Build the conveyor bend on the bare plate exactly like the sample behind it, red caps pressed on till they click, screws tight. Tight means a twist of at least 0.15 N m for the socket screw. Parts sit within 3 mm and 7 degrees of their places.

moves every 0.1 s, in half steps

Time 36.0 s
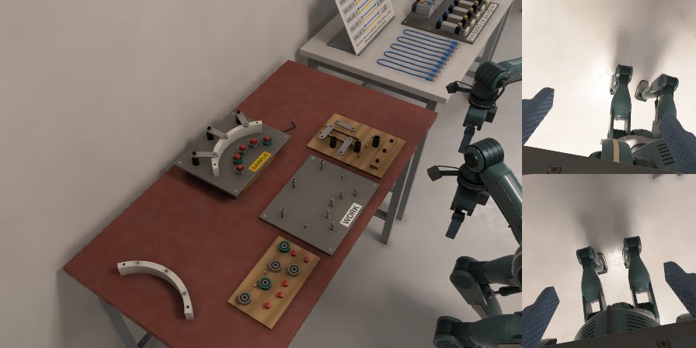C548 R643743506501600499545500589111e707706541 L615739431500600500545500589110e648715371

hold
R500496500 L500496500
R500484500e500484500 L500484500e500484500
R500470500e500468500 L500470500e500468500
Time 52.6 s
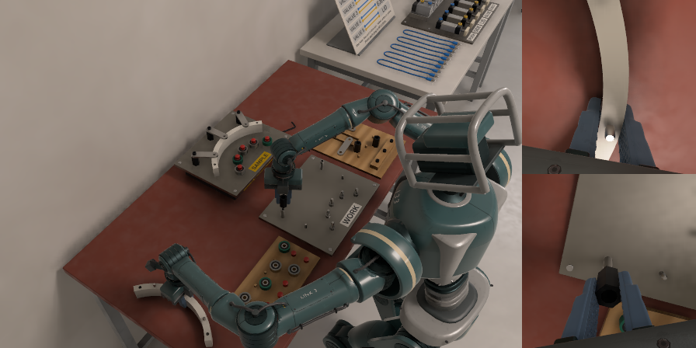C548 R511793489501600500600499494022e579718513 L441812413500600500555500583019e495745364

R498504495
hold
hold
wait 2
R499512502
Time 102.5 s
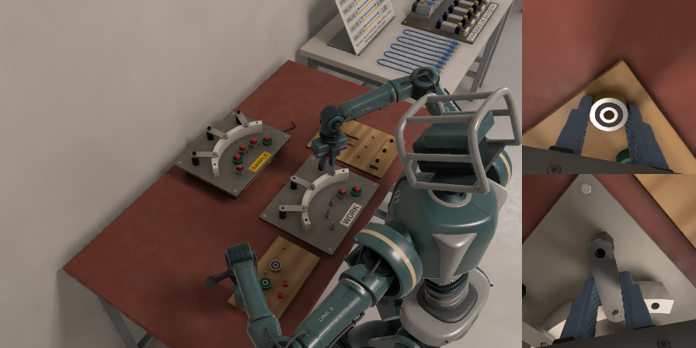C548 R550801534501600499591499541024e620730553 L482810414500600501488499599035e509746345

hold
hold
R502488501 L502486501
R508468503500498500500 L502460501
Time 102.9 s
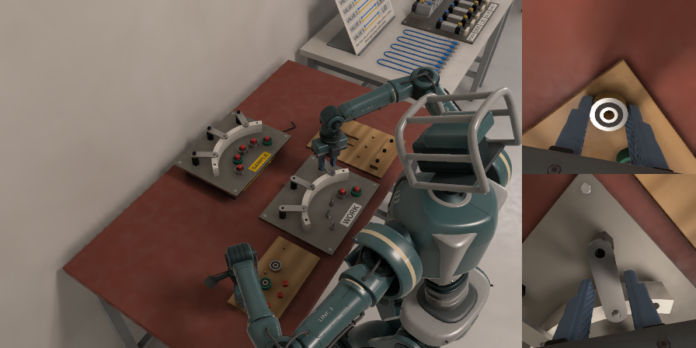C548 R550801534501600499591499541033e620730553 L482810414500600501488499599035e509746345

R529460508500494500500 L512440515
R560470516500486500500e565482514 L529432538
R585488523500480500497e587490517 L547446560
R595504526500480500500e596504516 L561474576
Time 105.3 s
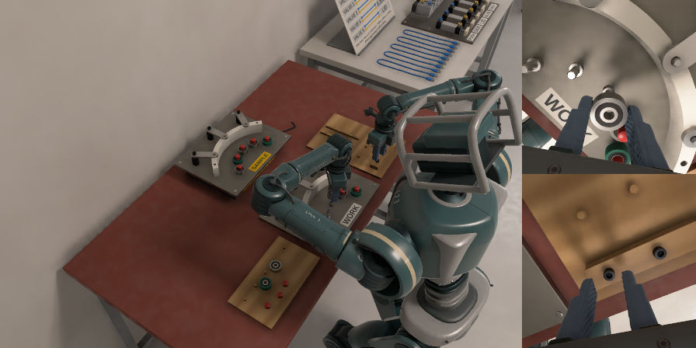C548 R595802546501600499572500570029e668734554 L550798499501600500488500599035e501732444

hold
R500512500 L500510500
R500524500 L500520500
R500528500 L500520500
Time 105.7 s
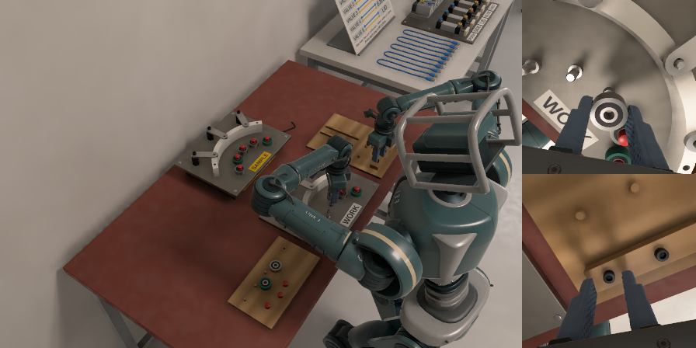C548 R595804546501600499572500570029e668735555 L550800499501600500488500599035e501733445

R500524500 L500516500
R500514500 L500526500
L500538500
L500528500
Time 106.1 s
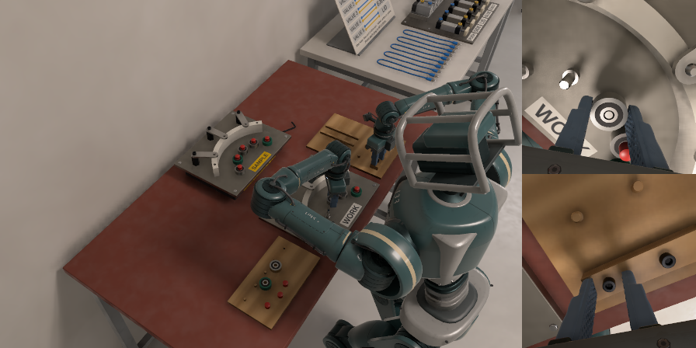C548 R595808546501600499572500570029e667736555 L550806499501600500488500599035e501736445

L500508500
hold
R500500500500498500472
hold
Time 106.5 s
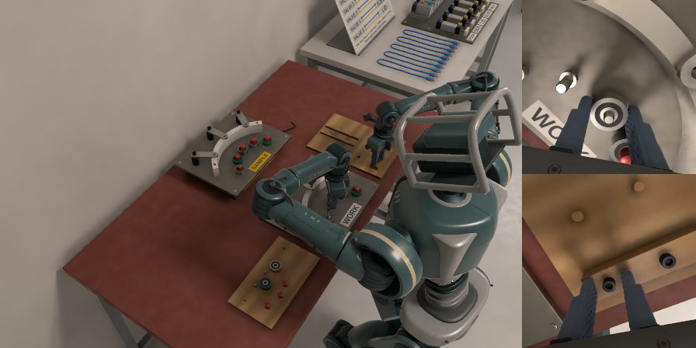C548 R595808546501600499571500570023e667736555 L550807499501600500488500599035e501737445

hold
hold
hold
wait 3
L500502500500500500510
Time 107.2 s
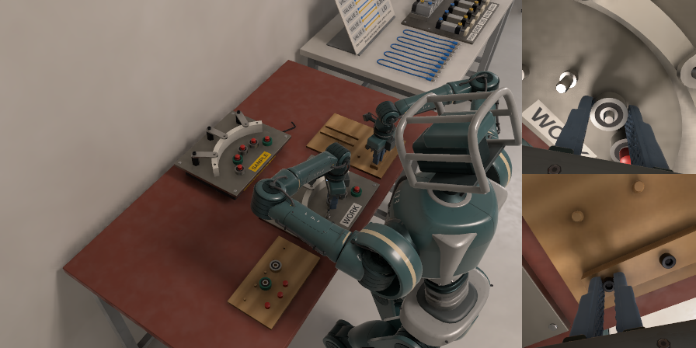C548 R595808546501600499571500570012e667736555 L550807499501600500488500599035e501737445

L500502500500500500509
hold
hold
R498486499 L500486500
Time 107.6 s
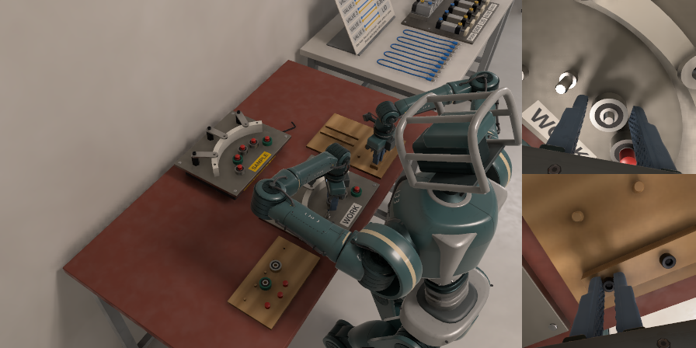C548 R595808546501600499571500570012e667736555 L550807499501600500488500599044e501737445

R496460499 L499462497
R480444485500494500500 L488448479500498500500
R449446464500484500500e444464509 L471448448500496500500
R423460446501476498500e409462513 L458464424500494500496
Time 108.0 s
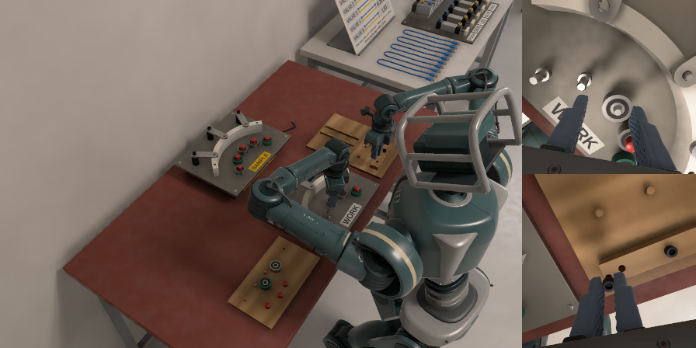C548 R590798542501600499567500574012e662731556 L547798494501600501487500599044e497732439

R411476440500472500500e394468508 L450486411500494500500
R409490437498470499500 L450500405498494499495
R409494437498470499500 L450502405498494499500
R407494437499470502500 L449502407500494500500
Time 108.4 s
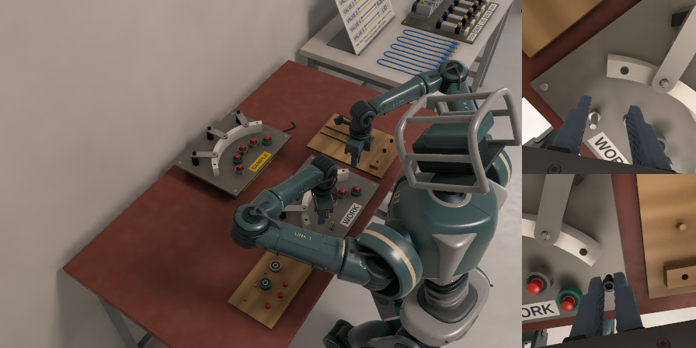C548 R570794529502600499549500587012e637726556 L537796474501600501482499598038e489731417

R406494436499470502500 L447504406500492500500e484508378
R409494437499470502500 L449504407498492499496e496508376
R407494439499470502500 L450502405497494501500e506516371
R407494437499472502500 L450502405497494501500e519522369
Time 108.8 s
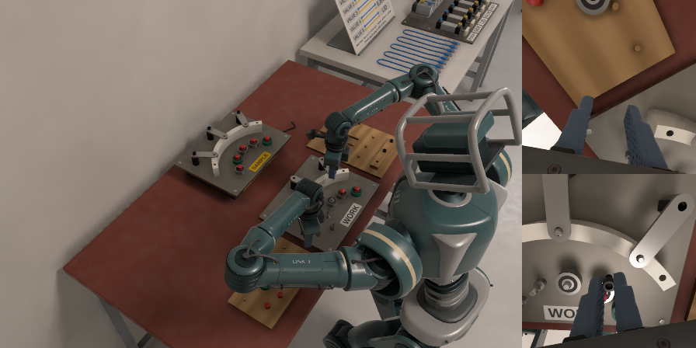C548 R549793515502600499528500596012e614725549 L526797453501600501477499597034e487734388

R407492437501472503500 L450504405498494499500e534526364
R407492439501470503500 L449506407498494499497
R407492439499470502500 L451510409499494502500
R409494439499470502500 L459520427499494502500
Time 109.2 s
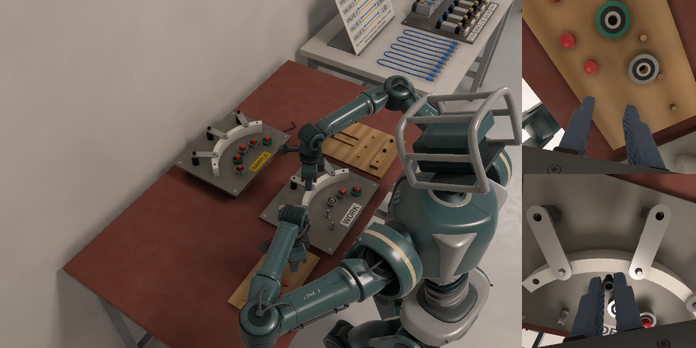C548 R529791501501600499506501600012e593727536 L515798433501600501473499596031e498741359

R409496439501470503500 L476532454
R422504450502476501500 L488530479
R444512466500482500500 L496516494
R468514483499490502500
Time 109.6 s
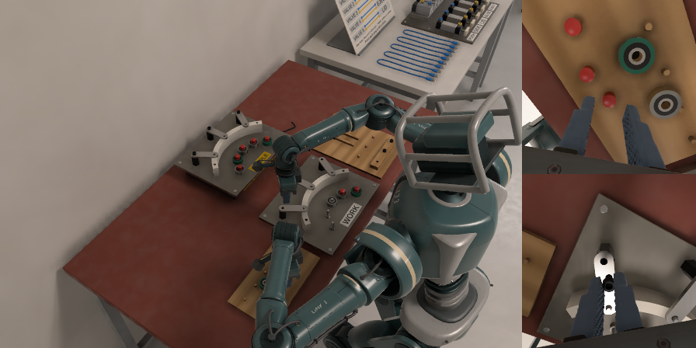C548 R512792489502600499487501599012e579731520 L511804426500600501471499596031e503744351

hold
R497502501
hold
hold
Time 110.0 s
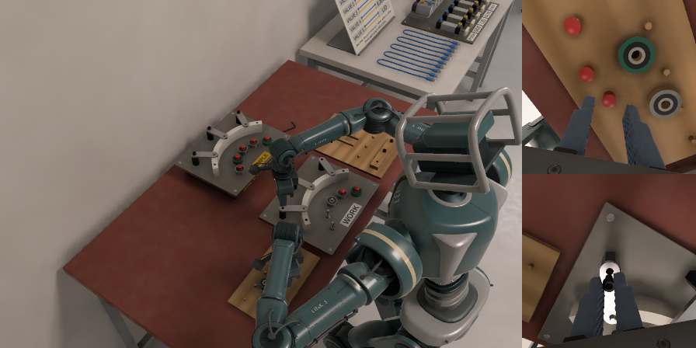C548 R510793489501600499485501599012e578732519 L511804426500600501471499596031e503744352

R501512503 L500512500
R502522501 L500526500
R502520501 L500530500
R500514500 L500526500
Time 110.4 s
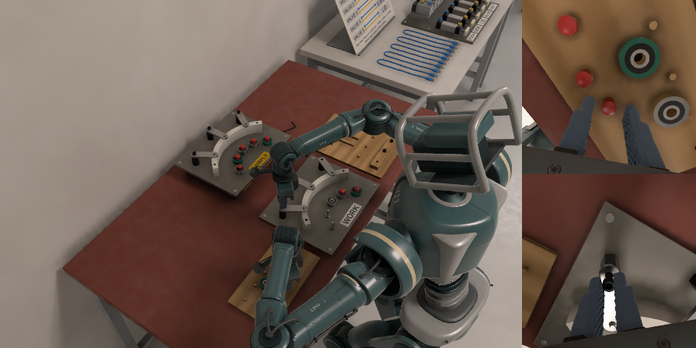C548 R511796489501600499485501599012e578734519 L511809426500600501471499596031e503745352

R500514500 L500516500
R500514500 L500504500
R500510500
R500504500
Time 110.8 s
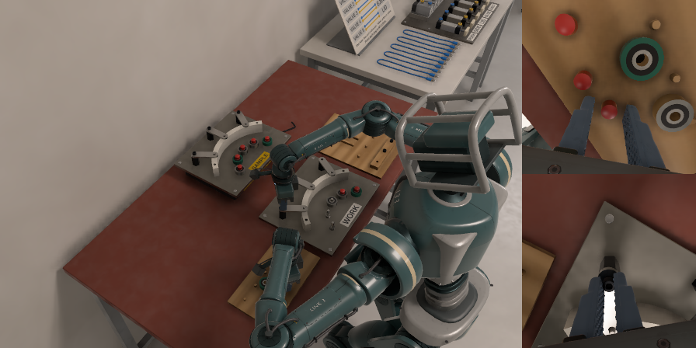C548 R511798489501600500485500599012e578735519 L511810426500600501471499596031e503745352

hold
L500500500498500499469
hold
hold
hold
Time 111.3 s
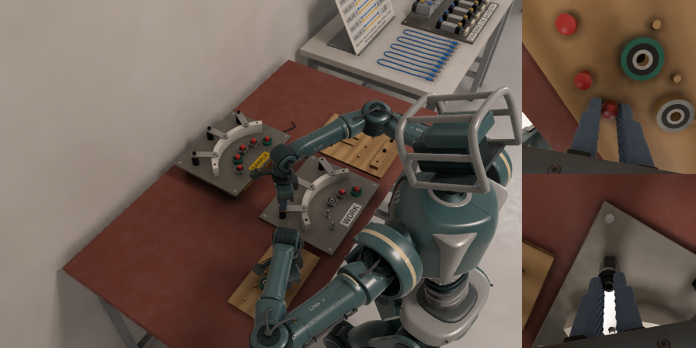C548 R511798489501600500485501599012e578735519 L511810426500600500471500596016e502745353

hold
hold
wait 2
R500504500500544500500e498488495
R500504500500590500500
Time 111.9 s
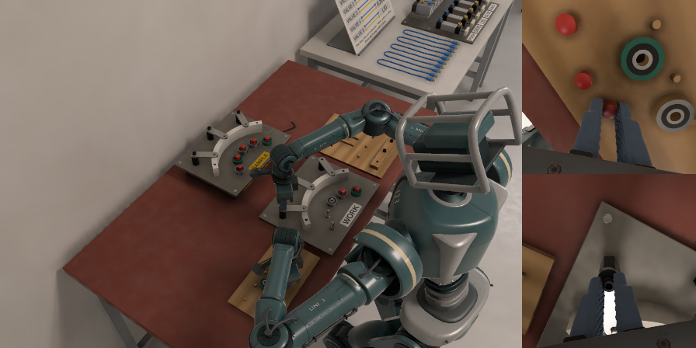C548 R511798489501600500498500600012e578734519 L512810426500600500471500596015e502745353

R500504500501608498500
R500504500501610498500
R500504500500608500500
R500504500500608500500
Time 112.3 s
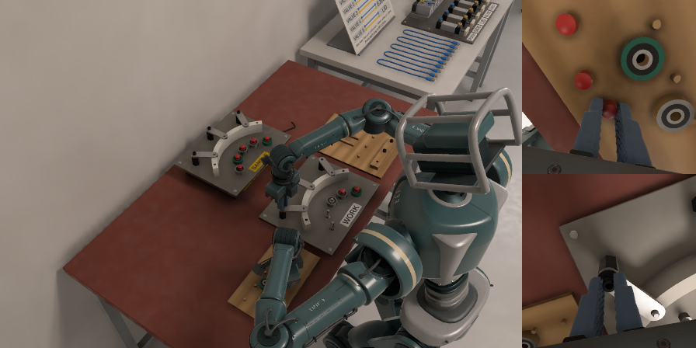C548 R511798489501600500571499570012e578732518 L512810426500600500471500596015e502745353

R500504500500610500500
R500504500500608500500
R500504500500608500500
R500506500500608500500
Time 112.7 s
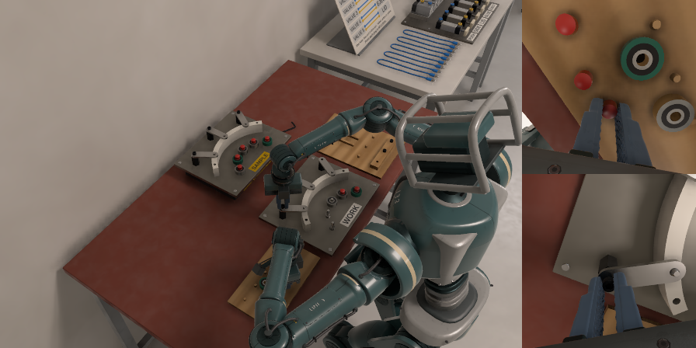C548 R511798489501600500600499496012e578730518 L511810426500600500471500596015e502745353

R500506500500610500500e499484491
R500506500501608498500
R501506503501608498500
R501506503500610500500
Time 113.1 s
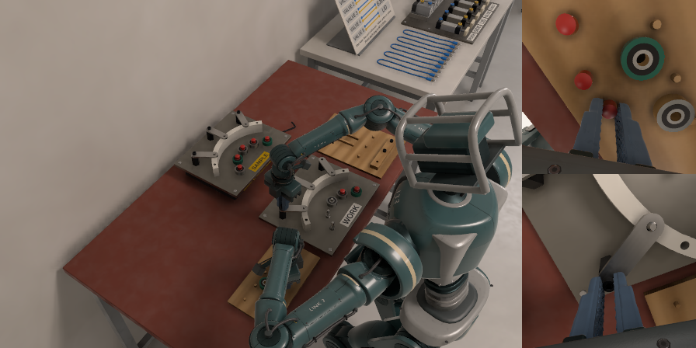C548 R511798489501600500566499425012e578727516 L512810426500600500471500596015e502745353

R501506503500610500500
R501506503501608498500
R501506503501608498500
R501506503503610499500
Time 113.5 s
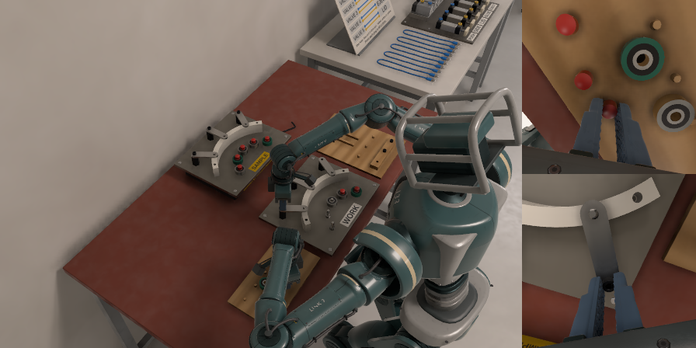C548 R511798489501600499489499401012e578724515 L511810426500600500471500596015e502745353

R501506503503608499500
R502506501501608498500e498494493
R502506501501610498500
R502506501501608498500e500502500
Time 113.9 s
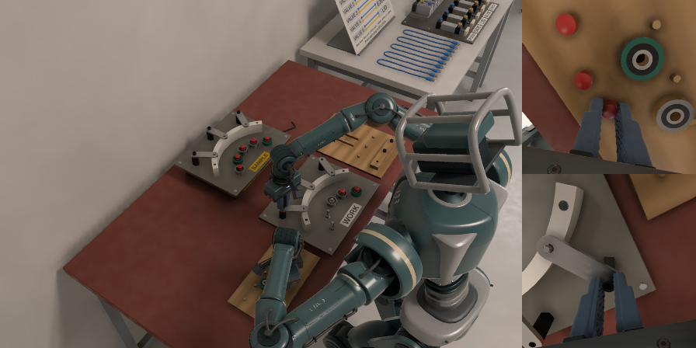C548 R510798489501600500420500440012e578721513 L511810426500600500471500596015e502745353

R502506501501608498500
R502506501500608500500e497504501
R502506501501610498500
R502506501501608498500
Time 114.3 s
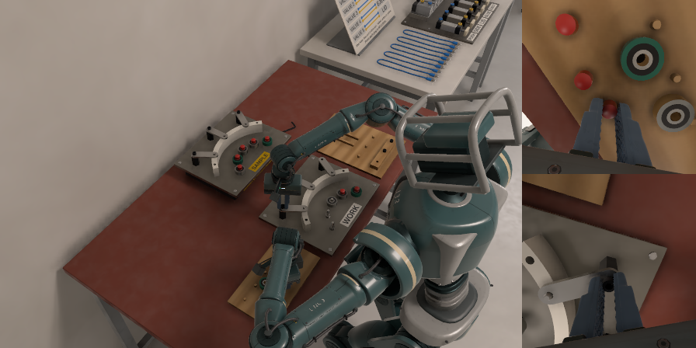C548 R511798489501600500401501517012e578721513 L511810426500600500471500596015e502745353

R502506501501608498500
R502506501500600500500
R502506501500564500500e499498497
R502506501501524498500
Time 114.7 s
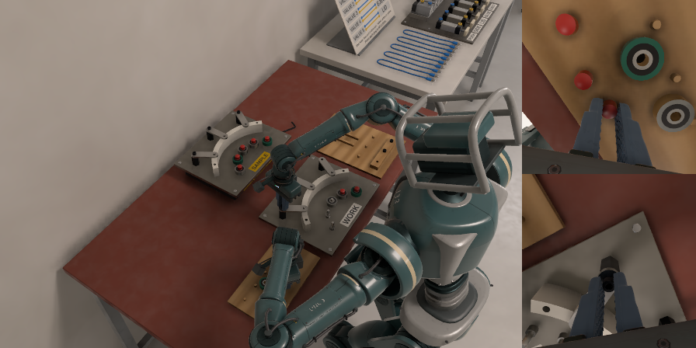C548 R510798489500600500433500575012e578719511 L511810426500600500471500596015e502745353

hold
hold
R502506501500500500510
R502506501500500500509
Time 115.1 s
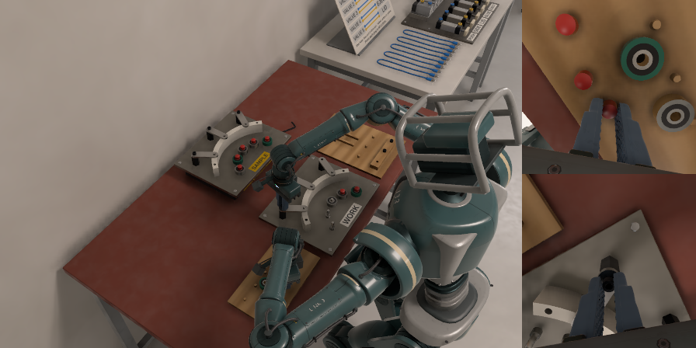C548 R511798489500600500435501576013e578719511 L511810426500600500471500596015e502745353

hold
hold
R502486501501496498500
R507462504501490498500
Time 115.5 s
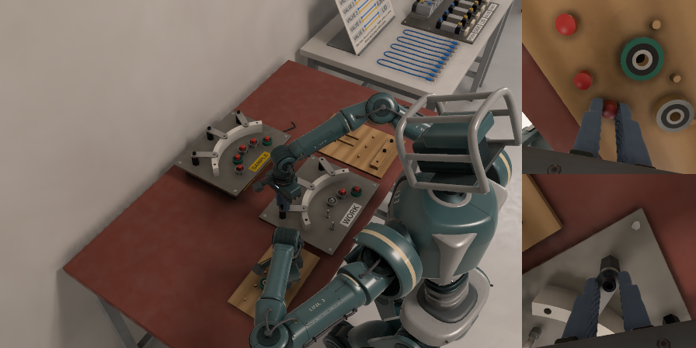C548 R511798489501600500434501575021e578719511 L511810426500600500471500596015e502745353

R523454518500468500500
R550470538500434500500
R567488552500410500500 L501488503
R572500554500404500500 L504466508
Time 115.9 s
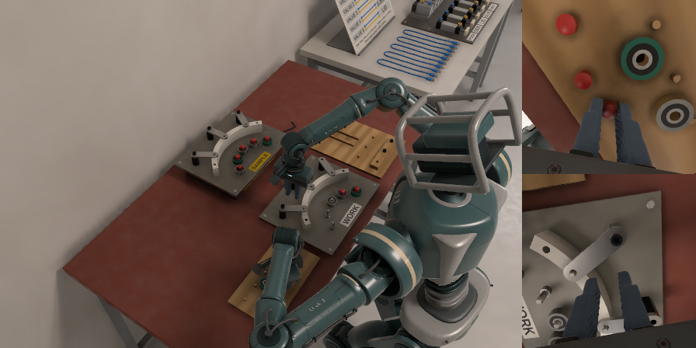C548 R520791496501600500408501539021e587713521 L512809426501600500471500596015e502745353

R572504554501400498500 L512456525
R574506555501398498500 L529458556500500500500
R574508557501400498503 L543470580e441462607
R574508557501400498500 L548482588e445456623
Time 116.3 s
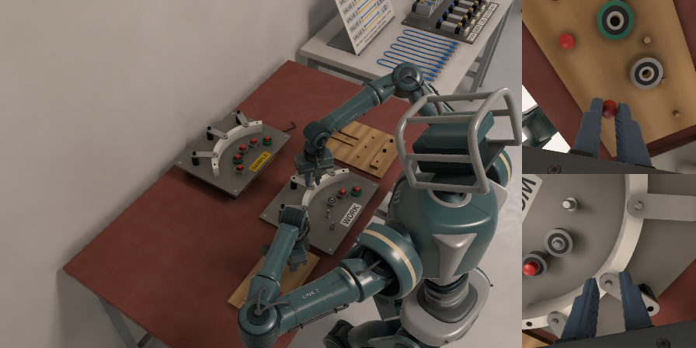C548 R537792508501600501406501465024e601713537 L517800438500600500471500596015e494740367

R574506555501400498500 L548488588
R572506554501400498500 L548492588
R572506554501398498500e580514544 L549492593
R572508554501400498500e582514538 L551490591
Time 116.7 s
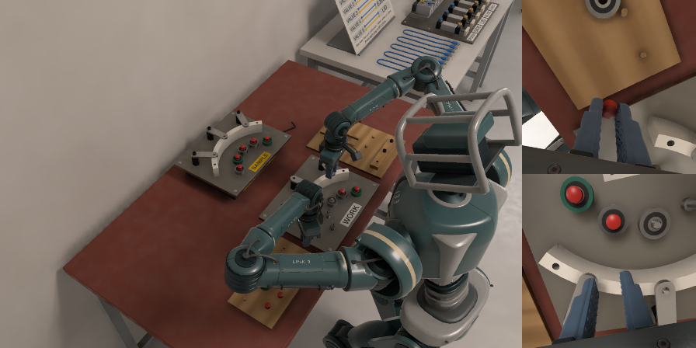C548 R553794520500600501457501410024e618717548 L528798457501600499471501596015e487733396

R574508555500400500500e588518534 L550490589
R574506557500398500500 L549490591
R572506556501400498500 L547492590
R572506554501400498500 L547492590
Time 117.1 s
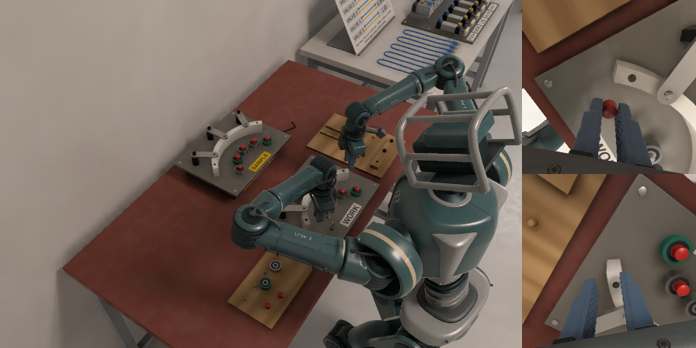C548 R567795531499600501522501402024e638722555 L537796475501600499471501596015e490730422

R572508554501400498500 L548492588
R574508555501398498500e589522501 L548492588
R572506554501398498503e587518494 L541500573
R572504554501398498500e580524489 L528510550
